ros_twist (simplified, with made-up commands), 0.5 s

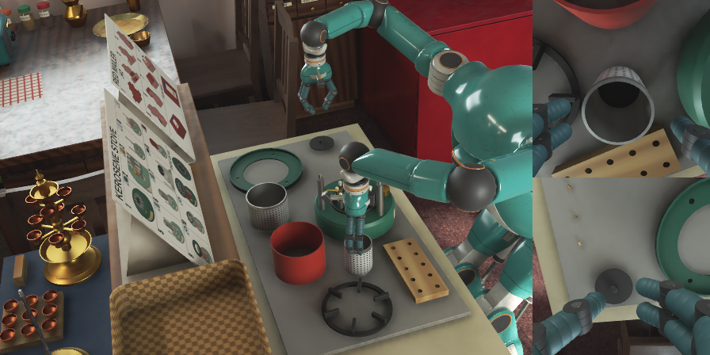R 437 -377 200, 0 -1 -100, 100 -7 1, 25, tips 0 -22 146, 12 20 147, -12 20 147. L 503 114 120, -1 0 -100, -49 -87 0, 84, tips 0 51 145, 12 -50 147, -12 -50 147. Base. Camera 929 1283 1245, -15 -79 -60, -96 26 -11

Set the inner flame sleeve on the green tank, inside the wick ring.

right_twist: {linear: {x: 0.000, y: 0.000, z: 0.000}, angular: {x: 0.00, y: 0.00, z: 0.00}}
right_gripper: {position: 0.025}
right_thumb: {thumb_x: 0.000, thumb_y: 0.000, thumb_z: 0.000}
right_index: {index_x: 0.000, index_y: 0.000, index_z: 0.000}
right_middle: {middle_x: 0.000, middle_y: 0.000, middle_z: 0.000}
left_twist: {linear: {x: 0.000, y: 0.005, z: -0.058}, angular: {x: 0.00, y: 0.00, z: 0.00}}
left_gripper: {position: 0.085}
left_thumb: {thumb_x: 0.000, thumb_y: 0.000, thumb_z: 0.000}
left_index: {index_x: 0.000, index_y: 0.000, index_z: 0.000}
left_middle: {middle_x: 0.000, middle_y: 0.000, middle_z: 0.000}
cmd_vel: {linear: {x: 0.000, y: 0.000}, angular: {z: 0.000}}
